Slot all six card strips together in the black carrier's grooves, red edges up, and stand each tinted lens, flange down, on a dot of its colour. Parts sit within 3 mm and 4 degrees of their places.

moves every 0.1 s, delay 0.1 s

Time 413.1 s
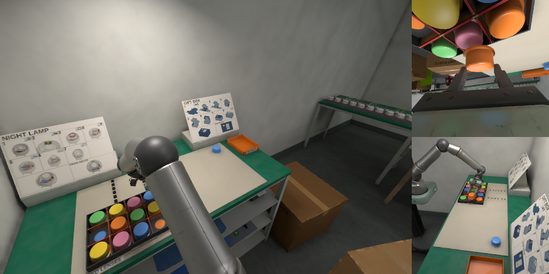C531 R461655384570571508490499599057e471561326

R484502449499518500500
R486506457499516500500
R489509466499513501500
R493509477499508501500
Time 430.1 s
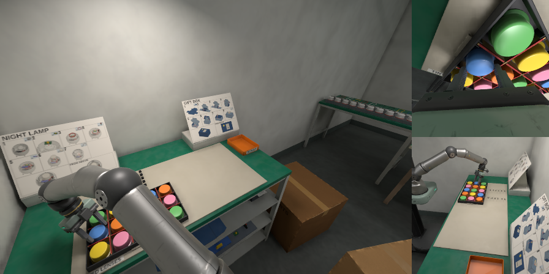C531 R394669343540591490524500597058e449580320

hold
hold
R499500500500500500510
R500500500500500500506
R500500500
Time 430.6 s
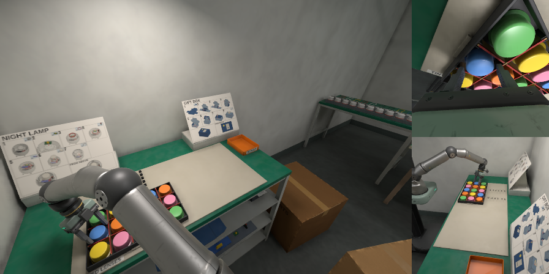C531 R394669343540591490524500597064e449580320

hold
R500498500
R500493500
R501485501500500501500
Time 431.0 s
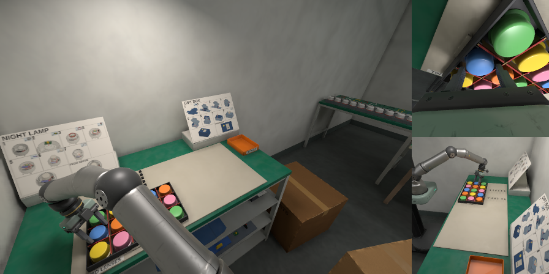C531 R394668343540591490524500597064e449580320

R503478502501500503500
R510474505501500504500
R518473511501500504500
R526473517501500505527
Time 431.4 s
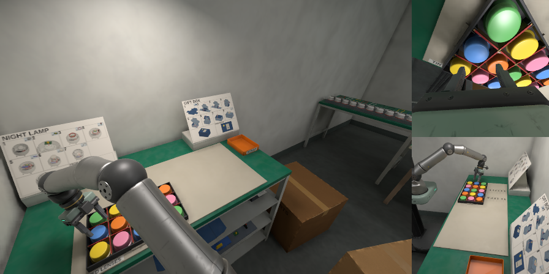C531 R399657346535593492524500597064e456569319

R532472520501500505500e536468505
R535472522501500505500
R536473523501500505500
R537473522501500505500
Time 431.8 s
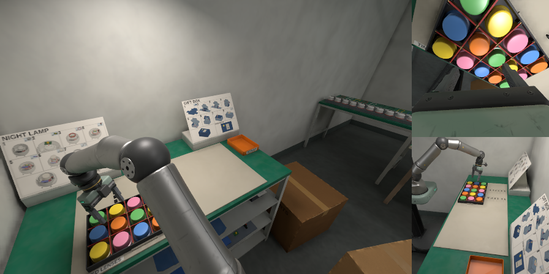C531 R414645355528596493524500597091e473556320

R536475522501500505500
R536482523501500505500
R536490522501500504500
R536496522501500504500
